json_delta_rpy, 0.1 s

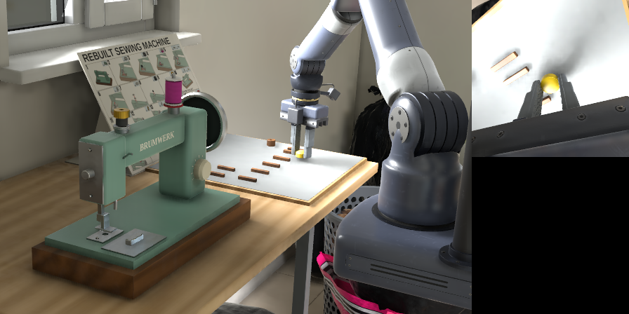R 430 -346 32, 0 0 -100, -96 27 0, 26. Base. Camera -222 1313 558, 43 -85 -29, -89 -46 4

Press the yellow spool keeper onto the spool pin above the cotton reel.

{"arm": {"position": {"x": 0.3, "y": 11.4, "z": 11.6}, "rotation": {"roll": 0.0, "pitch": 0.0, "yaw": 0.5}, "grip": 0.00}}
